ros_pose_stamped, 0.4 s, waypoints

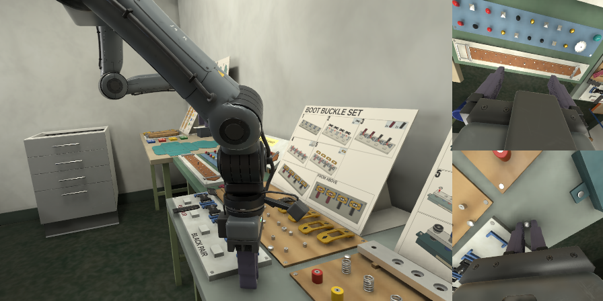R 193 -522 814, 0 0 -100, -51 -86 0, 17. L 350 303 1002, 0 0 -100, 0 -100 0, 94. Base. Camera 28 -943 1130, 31 93 -20, 94 -33 -7
right_pose: {position: {x: 0.1933, y: -0.5223, z: 0.8136}, orientation: {x: -0.964, y: 0.264, z: 0.000, w: 0.000}}
right_gripper: {position: 0.0168}
left_pose: {position: {x: 0.3505, y: 0.3031, z: 1.0024}, orientation: {x: -1.000, y: 0.000, z: 0.000, w: 0.000}}
left_gripper: {position: 0.0940}
base: {forward: 0.0000, left: 0.0000, turn_left: 0.000}

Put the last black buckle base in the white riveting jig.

right_pose: {position: {x: 0.1946, y: -0.5208, z: 0.8226}, orientation: {x: -0.966, y: 0.260, z: 0.000, w: 0.000}}
right_gripper: {position: 0.0318}
base: {forward: 0.0000, left: 0.0001, turn_left: 0.000}
